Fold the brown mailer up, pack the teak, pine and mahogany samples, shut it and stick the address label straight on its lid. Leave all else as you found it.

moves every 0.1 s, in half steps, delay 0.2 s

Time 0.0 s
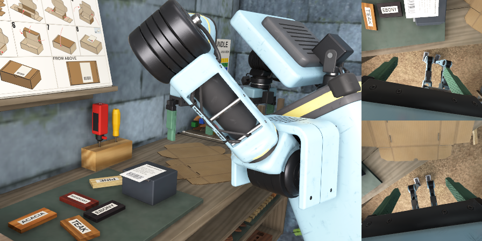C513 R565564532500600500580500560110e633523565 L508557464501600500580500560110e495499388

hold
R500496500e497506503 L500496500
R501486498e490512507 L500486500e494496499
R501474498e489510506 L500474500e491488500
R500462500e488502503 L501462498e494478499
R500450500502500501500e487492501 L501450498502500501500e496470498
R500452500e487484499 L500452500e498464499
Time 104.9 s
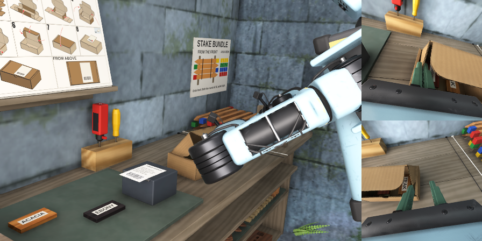C513 R557577577438566543545485588038e642543612 L515591540433546558564496577002e522560437

R445450462503422449500
R428472441503416453500
R413492421502412461500
R412508412501414468500
R431512429501432478500
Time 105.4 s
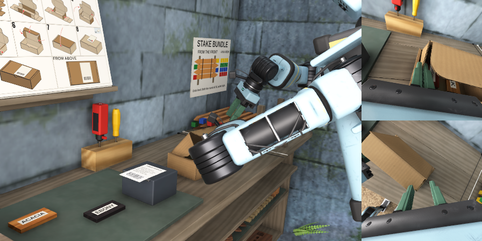C513 R543565568458590509468476591038e624525608 L515591540433546558564497577002e522560437

R454512455499456487500
R480530480498478490500
R496546494496492494500
R502538501498498499500
R502520501501500503500
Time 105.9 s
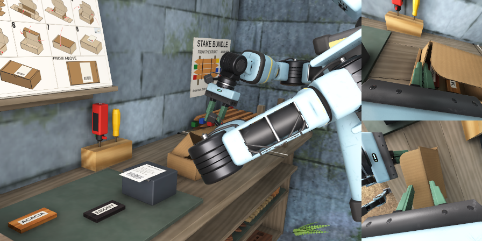C513 R530570554473596492427485567038e611527597 L515591540432546558564497577002e522560437

hold
hold
R501512503501502498500 L500498500500500500510
hold
hold
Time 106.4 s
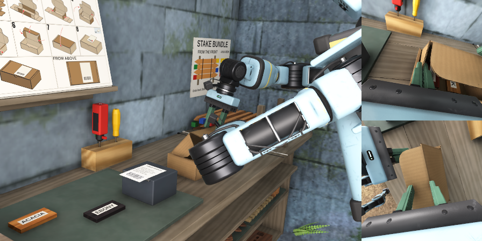C513 R530573554472596492427484567038e611528598 L515592540432545558564497577002e522560437

L505496498
L513492491
L522486481
L529480474
L510482467494508493500
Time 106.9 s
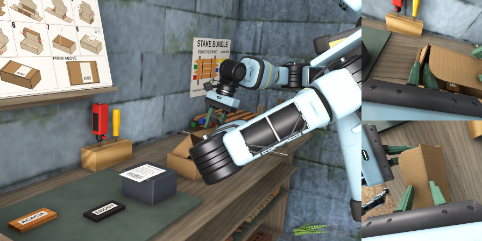C513 R530574554472596492428484567038e611528598 L517590538432545558564497577012e522560436

L477488459485520480500e470440434
L453492468478532475500
L446496484478538477500
L443498496477542479500
R500504500 L442498507478544481500e476422485
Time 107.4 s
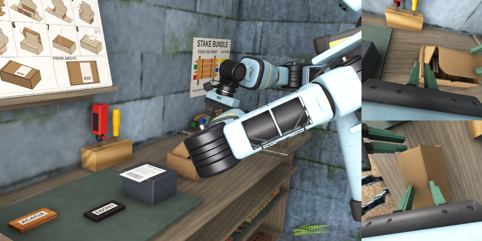C513 R530574554472596492428484567038e611528598 L513587530449560562575496566012e516546422

R503508499503500503500e505496504 L446502526481544489500e477430518
R505512498506502507500 L452510542483542494500
R506514496507502508500 L454512549484542497500
R506514496507502508500 L457514551483544499500
R505514498507502508500 L462512555485546500500
